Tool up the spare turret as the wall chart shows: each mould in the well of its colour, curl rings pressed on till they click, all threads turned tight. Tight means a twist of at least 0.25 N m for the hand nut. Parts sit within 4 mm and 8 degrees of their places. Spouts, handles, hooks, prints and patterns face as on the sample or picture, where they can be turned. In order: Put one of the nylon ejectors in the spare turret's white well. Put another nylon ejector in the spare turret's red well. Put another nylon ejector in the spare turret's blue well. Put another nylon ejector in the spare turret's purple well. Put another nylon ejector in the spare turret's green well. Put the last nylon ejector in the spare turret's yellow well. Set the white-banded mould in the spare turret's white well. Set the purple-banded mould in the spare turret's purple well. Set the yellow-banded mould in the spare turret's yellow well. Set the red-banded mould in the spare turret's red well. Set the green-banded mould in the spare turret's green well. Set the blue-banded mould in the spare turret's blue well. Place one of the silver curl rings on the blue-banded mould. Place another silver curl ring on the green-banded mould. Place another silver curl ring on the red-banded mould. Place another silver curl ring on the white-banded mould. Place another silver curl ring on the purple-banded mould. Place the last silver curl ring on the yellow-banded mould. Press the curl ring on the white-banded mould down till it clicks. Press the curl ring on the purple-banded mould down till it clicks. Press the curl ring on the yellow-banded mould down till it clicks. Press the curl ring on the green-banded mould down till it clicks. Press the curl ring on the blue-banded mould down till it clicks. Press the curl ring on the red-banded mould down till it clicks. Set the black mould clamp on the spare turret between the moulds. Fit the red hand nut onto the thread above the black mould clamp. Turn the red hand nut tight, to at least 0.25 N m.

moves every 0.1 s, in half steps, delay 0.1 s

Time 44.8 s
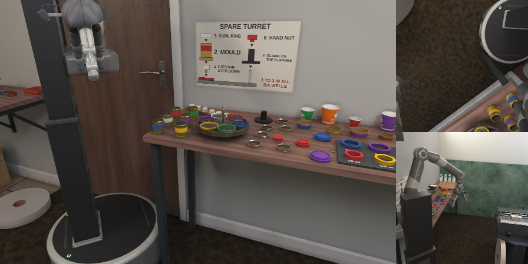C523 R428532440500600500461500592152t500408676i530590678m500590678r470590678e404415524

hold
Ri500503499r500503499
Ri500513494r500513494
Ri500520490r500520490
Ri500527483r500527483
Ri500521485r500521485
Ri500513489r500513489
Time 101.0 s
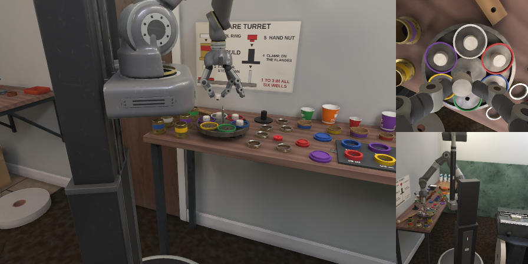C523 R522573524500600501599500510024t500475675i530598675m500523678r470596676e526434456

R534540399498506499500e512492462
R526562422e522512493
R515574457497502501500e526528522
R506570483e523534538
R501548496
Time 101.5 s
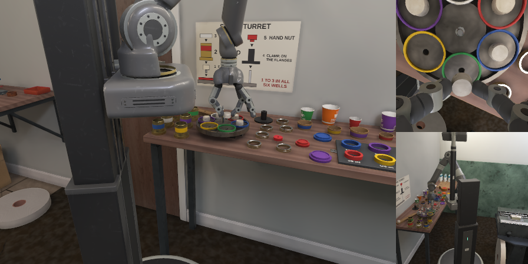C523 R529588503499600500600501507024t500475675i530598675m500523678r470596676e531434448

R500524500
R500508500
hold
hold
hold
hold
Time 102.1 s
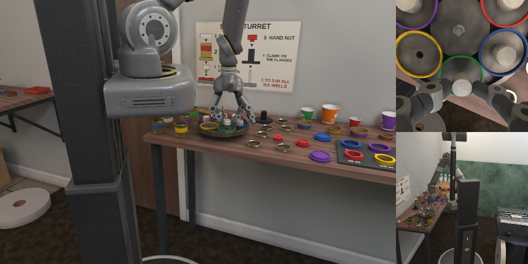C523 R529593502500600500600500507024t500475675i530598675m500523678r470596676e533438453

R498504499503500499500
R498510499
R497516501
R498518499
R500516500
R500512500
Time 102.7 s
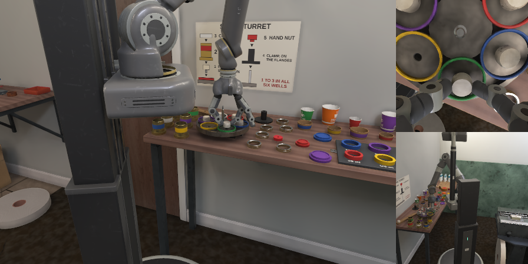C523 R529596502500600501600500507024t500475675i530598675m500523678r470596676e533439456

R500508500501500498500
hold
hold
hold
Rt500510497i500499500m500483494
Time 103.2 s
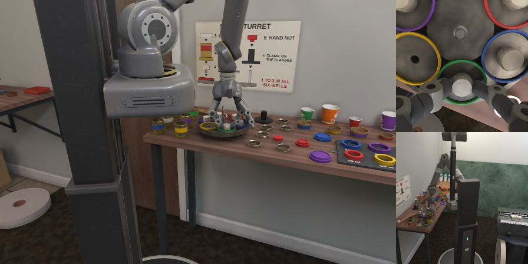C523 R529598503501600501600499507024t500475675i530598675m500523678r470596676e532440458

R500496500t500503499m500494498
Rt500499500i500501500m500501500
R501496498t500498500i500501500m500502500
Rt500497500m500503500
R498498499
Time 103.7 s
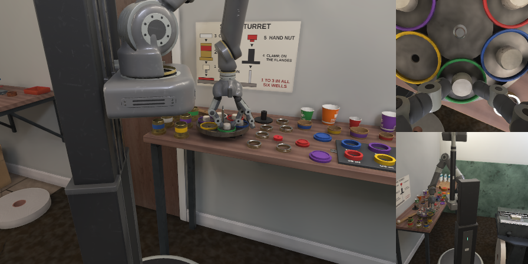C523 R529597502501600501600499507029t500473676i530599675m500525678r470596676e532439458

hold
Rt500499500i500513492m500502500r500514493
R500498500t500496500i500514491m500504500r500516491
R500490500t500490500i500515490m500509500r500516490
R499476504500498500500t500488500i500514490r500515489
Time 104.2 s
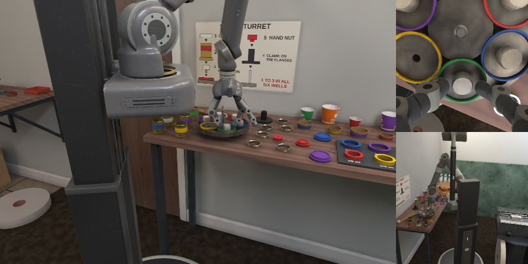C523 R529597502501600501600499507036t500470676i530610668m500529678r470608669e532439457

R494450517500486500500t500493500i500512491r500512491
R487426536500472500500r500509493
R477424560500454500500i500504496m500501500r500505496e497484473
R468436578499438502500t500501500i500502498
R464464589497430501500
